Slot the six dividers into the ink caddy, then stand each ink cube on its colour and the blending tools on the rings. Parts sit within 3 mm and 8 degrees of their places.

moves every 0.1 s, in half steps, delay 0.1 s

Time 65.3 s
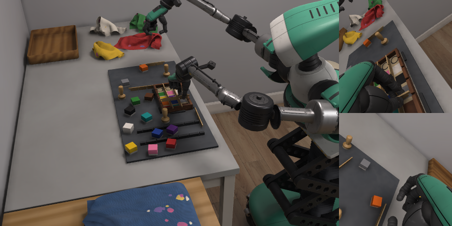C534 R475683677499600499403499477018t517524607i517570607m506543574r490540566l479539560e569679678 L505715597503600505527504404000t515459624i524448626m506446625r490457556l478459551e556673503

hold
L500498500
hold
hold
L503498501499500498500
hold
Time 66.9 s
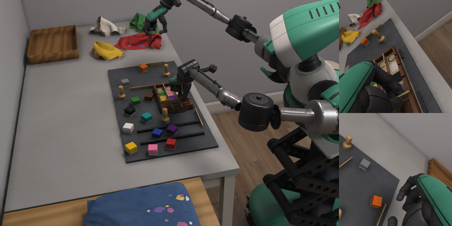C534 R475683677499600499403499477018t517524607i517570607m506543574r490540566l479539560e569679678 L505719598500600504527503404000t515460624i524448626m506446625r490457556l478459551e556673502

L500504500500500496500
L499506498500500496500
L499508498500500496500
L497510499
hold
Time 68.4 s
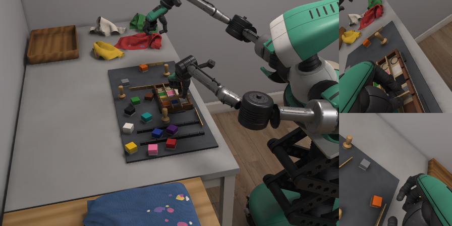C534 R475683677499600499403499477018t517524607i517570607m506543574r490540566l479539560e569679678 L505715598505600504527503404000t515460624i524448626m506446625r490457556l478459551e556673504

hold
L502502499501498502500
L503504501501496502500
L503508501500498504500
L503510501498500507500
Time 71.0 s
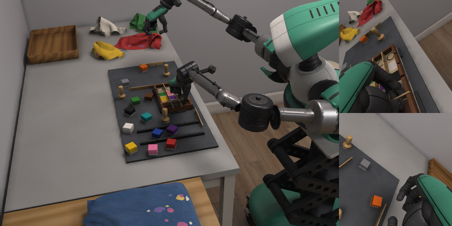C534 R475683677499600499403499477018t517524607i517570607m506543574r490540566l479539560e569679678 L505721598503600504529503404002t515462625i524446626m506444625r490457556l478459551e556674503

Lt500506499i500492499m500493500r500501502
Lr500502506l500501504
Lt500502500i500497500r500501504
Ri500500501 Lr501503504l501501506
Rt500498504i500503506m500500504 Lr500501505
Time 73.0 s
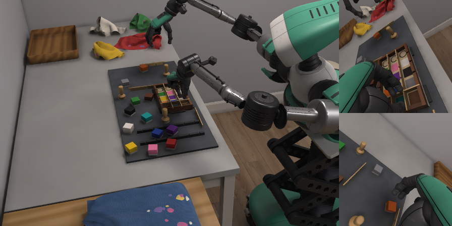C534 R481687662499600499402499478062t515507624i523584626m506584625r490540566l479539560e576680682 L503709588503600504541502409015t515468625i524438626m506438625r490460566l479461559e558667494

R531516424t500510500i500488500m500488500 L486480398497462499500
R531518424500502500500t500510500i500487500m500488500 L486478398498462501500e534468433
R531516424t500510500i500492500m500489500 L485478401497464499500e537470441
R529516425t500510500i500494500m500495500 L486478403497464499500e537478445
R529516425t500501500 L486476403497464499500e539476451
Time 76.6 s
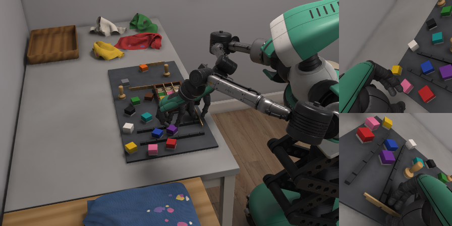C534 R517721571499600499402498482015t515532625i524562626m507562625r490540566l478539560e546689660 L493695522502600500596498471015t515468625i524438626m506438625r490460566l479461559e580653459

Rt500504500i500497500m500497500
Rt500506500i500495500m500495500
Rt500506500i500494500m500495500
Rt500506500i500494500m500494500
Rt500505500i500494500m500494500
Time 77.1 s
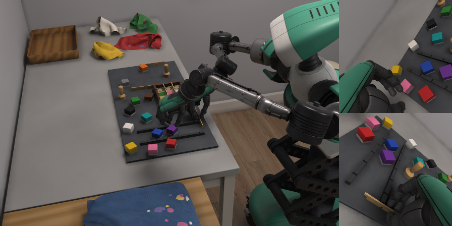C534 R517722571499600499402498482006t515537625i524557626m507557626r490540566l478539560e546689660 L493695522502600500596498471015t515468625i524438626m506438625r490460566l479461559e580653459

Rt500505500i500495500m500494500
Rt501508497i499496498m499497498l501500499
Rt502516493i498494496m499495495r500500497l501500497
Rt502522490i498492495m499492494
Rt502519491i498491496r500500497l501500497
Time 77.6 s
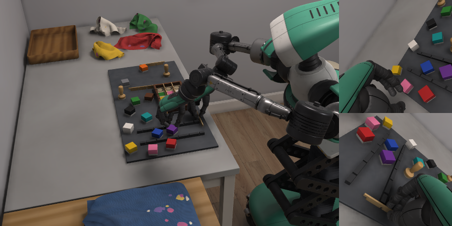C534 R517722571499600499402498482000t515540625i524553626m506554625r490540565l479539559e546689660 L493695522502600500596498471015t515468625i524438626m506438625r490460566l479461559e580653459

Rt502518492i498490496r500500497l501501497
Rt502518493m499490496
Rr500500497l500500498
R500496500r500500497l500500498
R501478502502502499500
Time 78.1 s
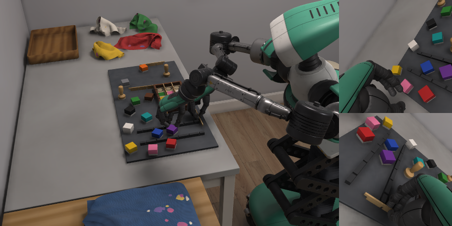C534 R517722571499600499402498482000t515541624i524553625m506554625r490540560l479540555e546689660 L493695522502600500596498471015t515468625i524438626m506438625r490460566l479461559e580653459

R499460503502504499500
R494454511501514502500m499491495r500501498l500501498
R488460520501526502500
R483476524500534500500e491482488
R480490527500538500500r499501499l500501499
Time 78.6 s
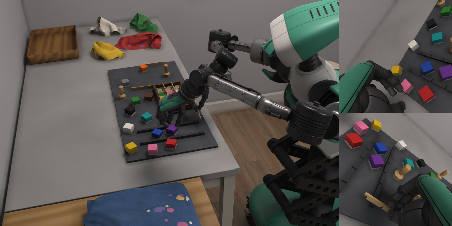C534 R516714573498600500401498489000t515541624i524553625m506554625r490540557l479540552e545686658 L493695522502600500596498471015t515468625i524438626m506438625r490460566l479461559e580653459

R478498528501538502500
R480500527503538501500e493490492
R480500527503538501500t503519492r500502499e493482494
R480498527501538502500e496474495
R480500527501536502500e498474494
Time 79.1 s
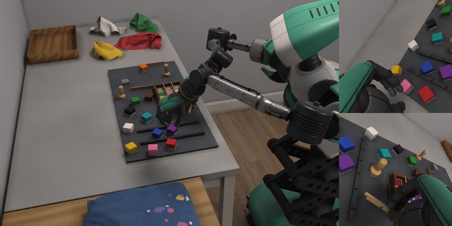C534 R510712580498600501404498527000t515541624i524553625m506554625r490542556l478541551e543683656 L493695522502600500596498471015t515468625i524438626m506438625r490460566l479461559e580653459

R479498529503536501500e498476494
R481500529503538501500e496474491
R480500527501538502500e497470493
R478498528501538502500e500464494
R478498528500538500500e502460493
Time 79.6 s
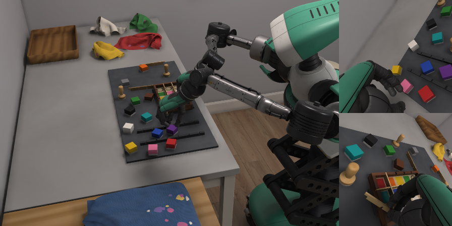C534 R505712588498600502418497558000t515541624i524553625m506554625r490543556l478541551e542676655 L493695522502600500596498471015t515468625i524438626m506438625r490460566l479461559e580653459

R480498527501536502500e503456490
R481500529503536501500e503458490
R479498529503538501500e499464487
R479496529501538502500e501468487 Le500500500
R481498529501538502500e502472489
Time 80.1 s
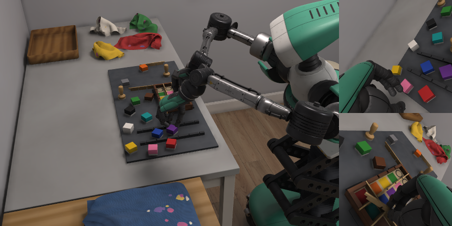C534 R500713594498600504440496580000t515541624i524553625m506554625r490543556l478541551e543665652 L493695522502600500596498471015t515468625i524438626m506438625r490460566l479461559e580653459

R480500527501536502500e500472483
R480500527503536501500e498478484
R483500524501532502500e498480484
R488506518500524500500e497488486
R492512512500516500500e498490488
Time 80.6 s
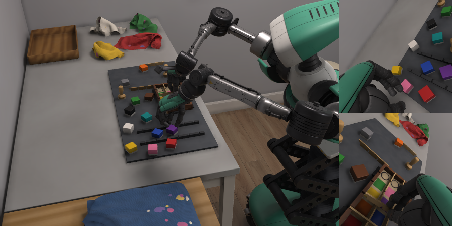C534 R494713602499600505473495596000t515541624i524553625m506554625r490543556l478541551e543659649 L493695522502600500596498471015t515468625i524438626m506438625r490460566l479461559e580653459

R496510506t502519492i497489496e498498494
hold
hold
hold
R502502499503500497500
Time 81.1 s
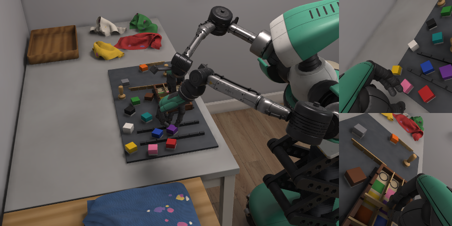C534 R493714604499600505480495598000t515541624i524553625m506554625r490543556l478541551e543658647 L493695522502600500596498471015t515468625i524438626m506438625r490460566l479461559e580653459

R501506497504500494500e497490486
R499508498504500494500e497484482
R500508500e499486487
R500508500499500498500e498498494
R500508500
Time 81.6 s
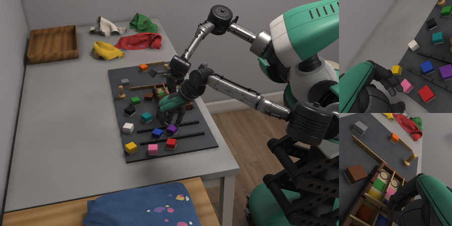C534 R493716603503600508480493598000t515541624i524553625m506554625r490543556l478541551e542656645 L493695522502600500596498471015t515468625i524438626m506438625r490460566l479461559e580653459

R498508501
R498504501
R500504500
R500504500501500502500
R502504499500500504500
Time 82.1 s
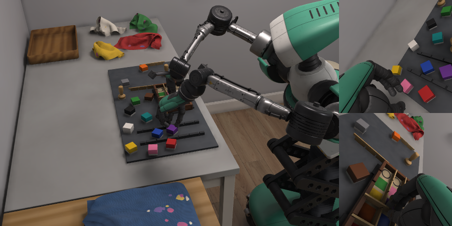C534 R493718603503600507480494598000t515541624i524553625m506554625r490543556l478541551e542657645 L493695522502600500596498471015t515468625i524438626m506438625r490460566l479461559e580653459

R503506501498500507500
R503506501
R503506501499500503500
hold
hold
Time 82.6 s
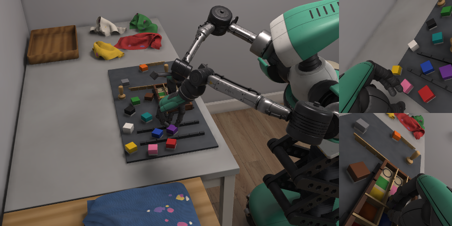C534 R493720603500600506480494598000t515541624i524553625m506553625r490543556l478541551e542657646 L493695522502600500596498471015t515468625i524438626m506438625r490460566l479461559e580653459

hold
Rt501510497i498494498m500495498
Rt500501500i500499500m500499500
R500498500t500499500i500501500m500501500
Rt500499500i500502500m500502500
Rt500499499i500502499m500502499
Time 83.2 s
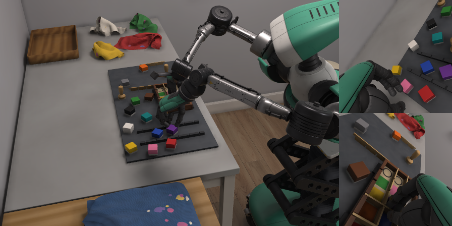C534 R493720604499600506480494598000t515539625i524554626m506554626r490543556l478541551e542657646 L493695522502600500596498471015t515468625i524438626m506438625r490460566l479461559e580653459

Rt500498500i500503500m500503500
Rt500494500i500507500m500506500r500498504l500499503
hold
Rr500498507l501498506
R500496500l500499504
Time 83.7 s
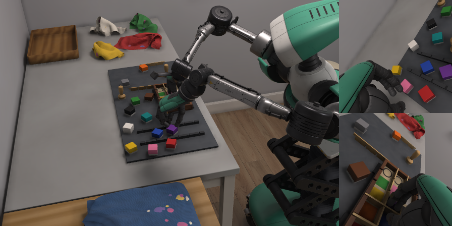C534 R493720603500600506480494598012t514534624i524561625m506561625r490541559l478541553e542657646 L493695522502600500596498471015t515468625i524438626m506438625r490460566l479461559e580653459

R499480503t501499500r500500504l500500502
R492462507r500500502l500500502
R471462524r500500502l501499502
R448474544497502499500r500500502l501499502
R430486557496502500500l501500502e504504509
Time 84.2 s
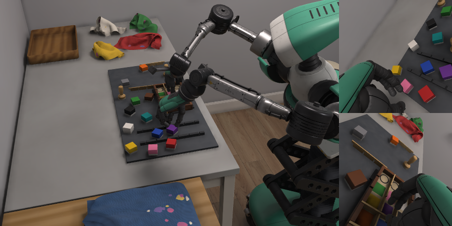C534 R490714606499600506480494598015t515532624i524562625m506562625r490540565l478539558e543656646 L493695522502600500596498471015t515468625i524438626m506438625r490460566l479461559e580653459

R421496563494502500500r500500501e501502504
R420498565496502500500
R422498564496502501500
R425500561496502501500
R433502554
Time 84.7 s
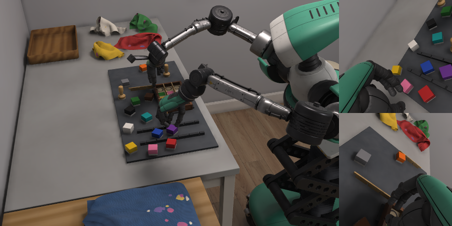C534 R470712622501600501482499598015t515532624i524562625m506562625r490540566l479539560e542658647 L493695522502600500596498471015t515468625i524438626m506438625r490460566l479461559e580653459

R454514537498500501500
R475526518
R490520508
hold
hold
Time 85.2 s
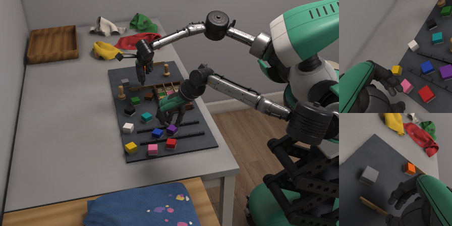C534 R459716630501600499483501599015t515532624i524562625m506562625r490540566l479539560e539662644 L493695522502600500596498471015t515468625i524438626m506438625r490460566l479461559e580653459

hold
hold
R499510498
R501518497
R501524497
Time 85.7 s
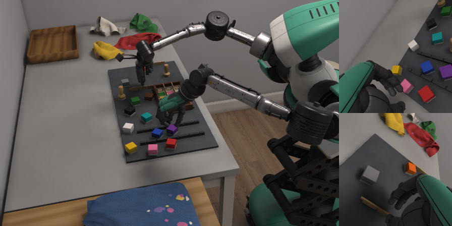C534 R459718630501600499483501598015t515532624i524562625m506562625r490540566l479539560e539662644 L493695522502600500596498471015t515468625i524438626m506438625r490460566l479461559e580653459

R502522499e501502502
R500518500
R500510500
hold
hold
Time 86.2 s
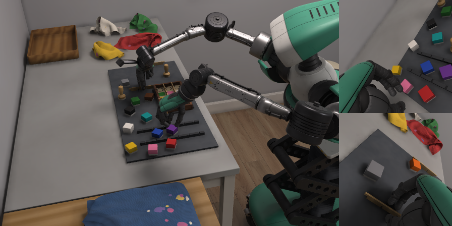C534 R459722630501600499483501599015t515532624i524562625m506562625r490540566l479539560e539663644 L493695522502600500596498471015t515468625i524438626m506438625r490460566l479461559e580653459

Rt500503500i500497500m501497500
Rt500505500i500495500m501495500
Rt500505500i500495500m500495500
Rt500505500i499494500m500495500
Rt500505500i499494500m500495500
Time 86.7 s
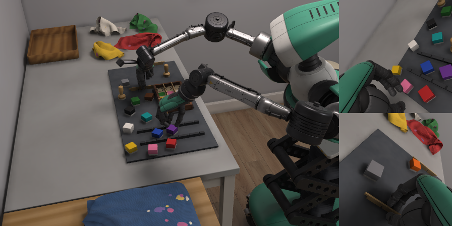C534 R459722630501600499483501599005t515537624i524557626m506557625r490540566l479539560e539663644 L493695522502600500596498471015t515468625i524438626m506438625r490460566l479461559e580653459

Rt500505500i500494500m500495500
Rt500501499i500498499m500499499
Rt501509497i499496498m499497498r500500499l500500499
Rt501517493i498493497m499493496r500500497l500500497
Rt502520491i498491496m499491495
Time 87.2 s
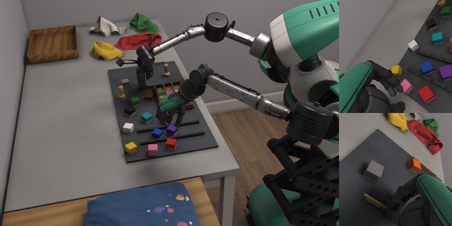C534 R459722630501600499483501599000t515539624i524553625m506554625r490540566l479539559e539663644 L493695522502600500596498471015t515468625i524438626m506438625r490460566l479461559e580653459

Rt502519492r500500497l501500497
R502496499i497490496m499490495r500500497l501501497
R502480499r500500497
R508460499r500500497l500500498
R529446493r500500497l500500498
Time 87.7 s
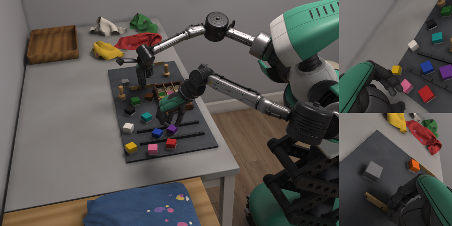C534 R460720630501600499483501599000t515540624i523553626m505553625r490540561l479540555e539663644 L493695522502600500596498471015t515468625i524438626m506438625r490460566l479461559e580653459

R554444485502498499500
R579462478e535474540
R592486473502498499500r500501498l500501498
R597498473502498499500
R589504474502498499500
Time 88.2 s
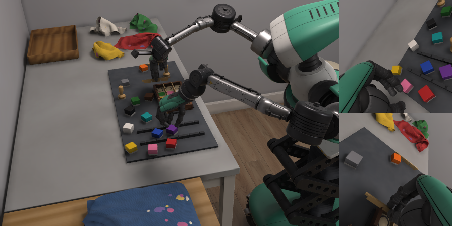C534 R477710625500600501481499598000t515540624i523553626m505553625r490541557l479541552e546658653 L493695522502600500596498471015t515468625i524438626m506438625r490460566l479461559e580653459

R562516483m500491496r499501499l500501499
R535526491
R516522496
Rr500502499
hold
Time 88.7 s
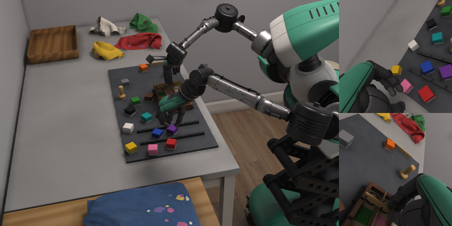C534 R489714622500600502480498598000t515540624i523553626m505553625r490542556l478542551e550660659 L493695522502600500596498471015t515468625i524438626m506438625r490460566l479461559e580653459

hold
R499502498507494502500e497492493
R499506498513490501500
R501504497510492498500
R501504497504498494500
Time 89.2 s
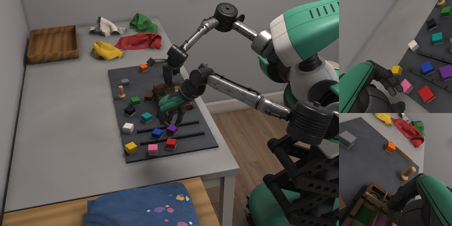C534 R489715622500600507476493597000t515540624i523553626m505553625r490543556l478542550e550658658 L493695522502600500596498471015t515468625i524438626m506438625r490460566l479461559e580653459

R500506500502500495500
R500508500
R500510500
R500508500
R500506500
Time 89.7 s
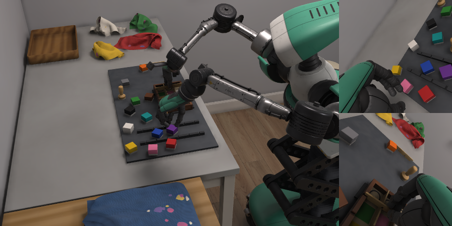C534 R489717621502600509475492597000t515540624i523553626m505553625r490543556l478542550e548659656 L493695522502600500596498471015t515468625i524438626m506438625r490460566l479461559e580653459

R498504501
R498504501
R500504500t501518493i498489495m500491495
R502504499500500504500
R502506499498500507500
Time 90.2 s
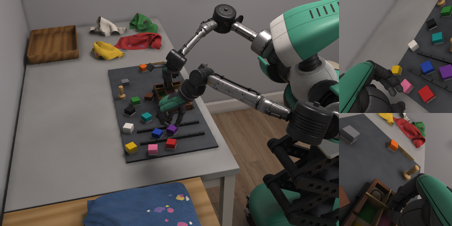C534 R488719621502600509476492597000t515540624i523553625m506553625r490543556l478542550e548659656 L493695522502600500596498471015t515468625i524438626m506438625r490460566l479461559e580653459

R503506501
R503506501499500503500
R502504499
hold
hold
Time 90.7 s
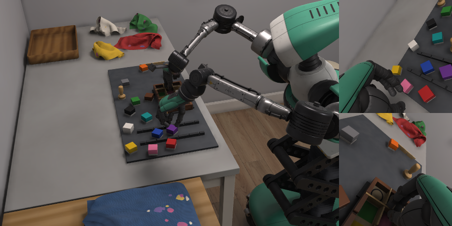C534 R489720621498600508476492597000t515540624i523553625m506553625r490543556l478542550e549660658 L493695522502600500596498471015t515468625i524438626m506438625r490460566l479461559e580653459

hold
Rt501509497i499495498m500496498
R502500499t501500500i500499500m500499500
Rt500499500i500501500m500501500
R500500500t500498500i500501500m500501500
Rt499498500i500502500m500502500
Rt500498500i500503500m500503500
Rt500494500i500506500m500507500r500498504l500499503
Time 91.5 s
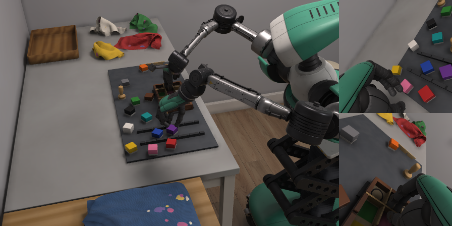C534 R489720621499600508476492597002t515537624i524555626m506555625r490543556l478542550e549660658 L493695522502600500596498471015t515468625i524438626m506438625r490460566l479461559e580653459

Rt500495500
Ri500504500r500498507l501498506
R501496502r500500504l500499503
R501480502r500500504
R500460504l500500502
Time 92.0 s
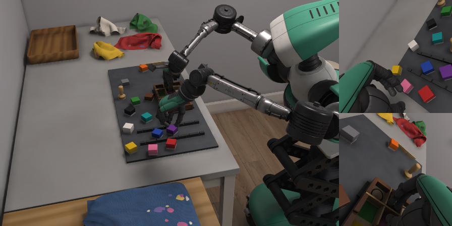C534 R489720621499600508476492597014t515532624i524561625m506562625r490541562l478540556e549660658 L493695522502600500596498471015t515468625i524438626m506438625r490460566l479461559e580653459

R493442522r500500502e516482509
R487436544497500499500r500500502
R480454570l501500502
R474476587497502499500r500499501
R470492595497502499500
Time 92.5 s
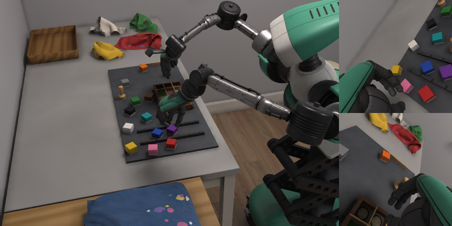C534 R486707630499600507476493597015t515532624i524562625m506562625r490541565l478540558e553658662 L493695521502600500596498471015t515468625i524438626m506438625r490460566l479461559e580653459

R469498598497500499500
R469500598498500501500
R471500597496500501500
R470500595e512530519
R468500596498500501500
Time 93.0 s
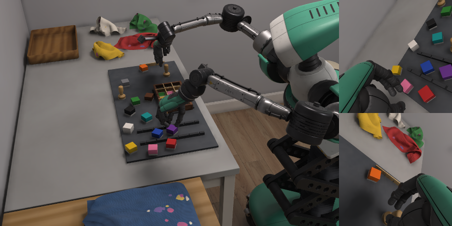C534 R478706656500600503476497597015t515532624i524562626m506562625r490540566l479540559e559664669 L493695522502600500596498471015t515468625i524438626m506438625r490460566l479461559e580653459

R469500598497500499500
R470502595497500499500
R474520583498500501500
R478538566499500503500
R487544539
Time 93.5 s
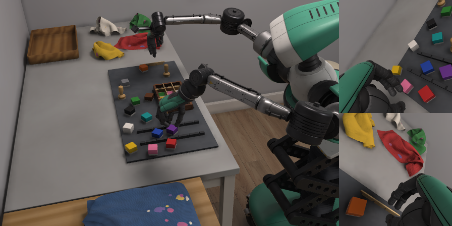C534 R470708680501600500477500597015t515532624i524562626m506562625r490540566l479540559e559669671 L493695522502600500596498471015t515468625i524438626m506438625r490460566l479461559e580653459

R495540515e498506501
R499524503
R499508498
hold
hold
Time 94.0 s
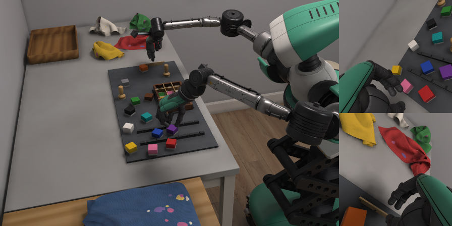C534 R468716686500600500477500597015t515532624i524562626m506562625r490540566l479540559e559671671 L493695522502600500596498471015t515468625i524438626m506438625r490460566l479461559e580654459

R499508498
R499518496498502501500
R499524496
R499524498
R502518499
